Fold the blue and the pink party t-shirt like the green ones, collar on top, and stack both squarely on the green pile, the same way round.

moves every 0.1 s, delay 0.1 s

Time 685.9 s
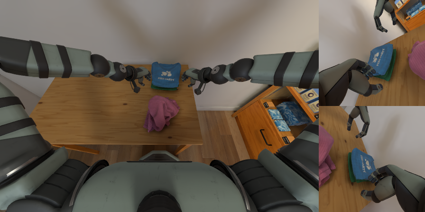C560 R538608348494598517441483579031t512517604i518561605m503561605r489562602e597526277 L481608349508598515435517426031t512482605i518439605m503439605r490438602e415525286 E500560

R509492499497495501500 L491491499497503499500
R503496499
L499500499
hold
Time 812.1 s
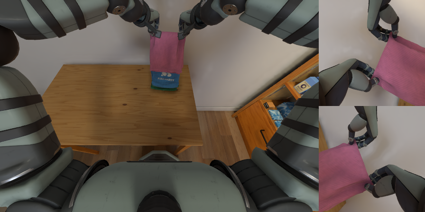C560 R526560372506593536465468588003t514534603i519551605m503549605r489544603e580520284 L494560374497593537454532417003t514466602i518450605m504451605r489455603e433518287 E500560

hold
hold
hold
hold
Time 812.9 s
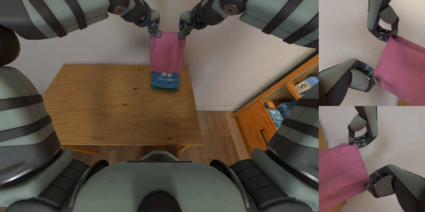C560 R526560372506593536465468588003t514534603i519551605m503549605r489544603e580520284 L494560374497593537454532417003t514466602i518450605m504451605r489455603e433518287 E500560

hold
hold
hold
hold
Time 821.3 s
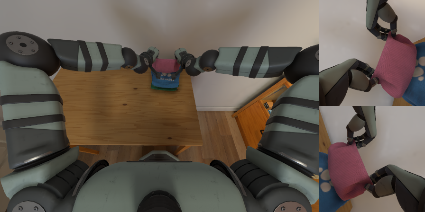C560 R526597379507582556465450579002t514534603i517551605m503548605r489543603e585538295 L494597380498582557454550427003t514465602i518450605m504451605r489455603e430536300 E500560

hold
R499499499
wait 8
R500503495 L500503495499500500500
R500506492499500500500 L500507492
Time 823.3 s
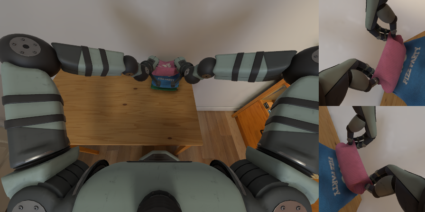C560 R526606371507586550465455582002t514534603i517551605m503548605r489543603e585540296 L494606372498586551454545423003t514465602i518450605m504451605r489455603e429537300 E500560

R499511489497500500500 L500512489497500500500
R500510490497500500500 L500511489497500500500
R500511490497500500500 L500510490497500500500
R500510490497500500500 L499509491497500500500
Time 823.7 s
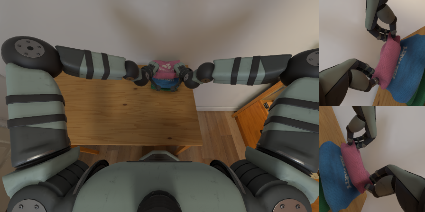C560 R526611367507588546465459584002t514534603i517551605m503548605r489543603e586542296 L494611367498588547454541421003t514465602i518450605m504451605r489455603e429538301 E500560

R499509491497500500500 L500509491497500500500
R499508492498500500500 L500509492497500500500
R499508493498500500500 L500508493498500501500
R499507493498500500500 L499507493498500501500
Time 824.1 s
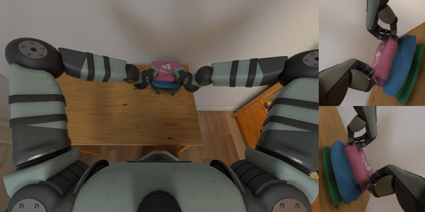C560 R526616363507590543465462586002t514534603i517551605m503548605r489543603e586543297 L494616364498590543454538420003t514466602i518450605m504451605r489455603e429540302 E500560

R500506494498500500500 L499506494498500500500
R500505495498500500500 L499505495498500500500
R500503496 L499503496
hold
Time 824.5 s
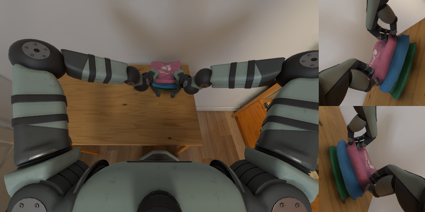C560 R526619361507591540465465587002t514534603i517551605m503548605r489543603e585544298 L493619362497591541454535419003t514466602i518450605m504451605r489455603e430540302 E500560

L500500499
hold
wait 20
L500499498
R499499497 L500499497
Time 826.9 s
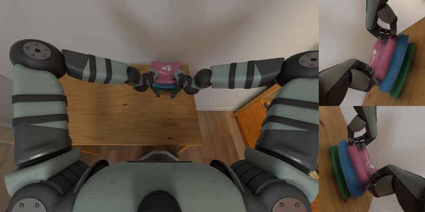C560 R526619360507592540465465587002t514534603i517551605m503548605r489543603e585544298 L493619362497591541454535418003t514466602i518450605m504451605r489455603e430540302 E500560

R499499495 L500499495
R500498494 L500498494
R500498494 L499498494
R500498494 L499498494e496503500
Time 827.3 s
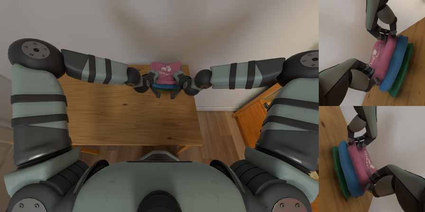C560 R526619359507592540465465587002t514534603i517551605m503548605r489543603e585543297 L493619360497591541454535419003t514466602i518450605m504451605r489455603e430540302 E500560

R499498495 L500499495e497503500
L500499496
R500499498
hold
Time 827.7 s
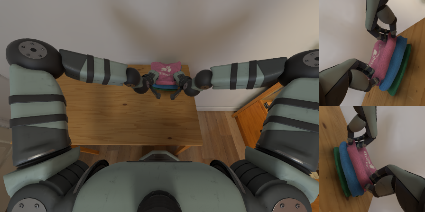C560 R526618358507592540465465587002t514534603i517551605m503548605r489543603e586543297 L493618359497591541454535418003t514466602i518450605m504451605r489455603e429540302 E500560

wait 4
Rt501514494i500488496 Lt500487495
Rt500506498i500493498m500499499r500505500 Lt499495498i499506498m500501499r500496500
Rt499494501i501502500m500506500r500510500 Lt499506501i499497499m500495500r500493499
R499499498t499487501i500507500m500510500r500514500 Lt498513502i499493500m500492501r500488500
Rt499486501i500507500m500510500 Lt498513502i500492500m500492501r500492500
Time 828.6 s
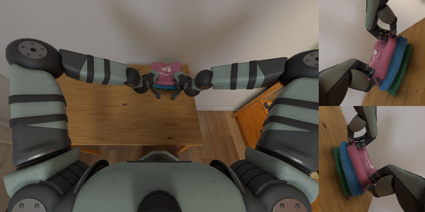C560 R526618358507592540465465587005t514533603i517551606m503549605r489548602e586543297 L493618359497591541454535418005t514467603i518449605m504449605r489452602e429540302 E500560

Ri500506499m500506500 Lt499510501r500493500
Rt499496500i500502500m500502500 Lt500504500i500498500m500498500
R500499499t499500500 Lt500501500
Rt500501500
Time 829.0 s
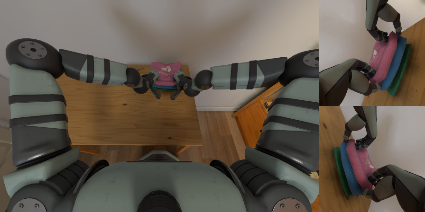C560 R526618357507592540465465587026t513520604i517558605m503558605r489558603e585543297 L493618359497591540454535418025t512480604i518442605m504442606r489442602e429540302 E500560

L500498499
R500498499 L500498498t500499500
R500498498 L500498498
R499498498
L500498498
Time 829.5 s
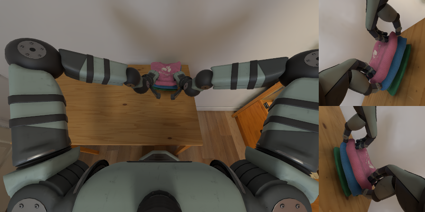C560 R526618357507592540465465587025t513521604i517558606m503558605r489558603e586542297 L493618358497591541454535418025t512479605i518442605m504442605r489442602e429539302 E500560

R499498499
R500498498
R500498497 L499498498
R500499496 L499498496
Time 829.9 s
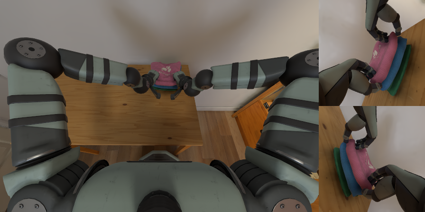C560 R526617357507592540465465587025t513521604i517558606m503558605r489558603e586542297 L493617358497591541454535418025t512479605i518442605m504442605r489442602e429539301 E500560

R500499495 L500499494
R500499494 L500499494
R501498493 L499498493
R501497492 L499497493
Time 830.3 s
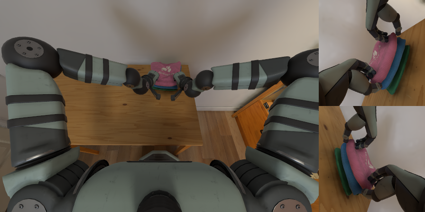C560 R526617355507592540465465587025t513521604i517558606m503558605r489558603e586542296 L493617357497591540454535418025t512479605i518442605m504442605r489442602e429539301 E500560

R501497492 L499497492
R501497492 L499496492
R502496491 L498495491
R503493490 L497494490
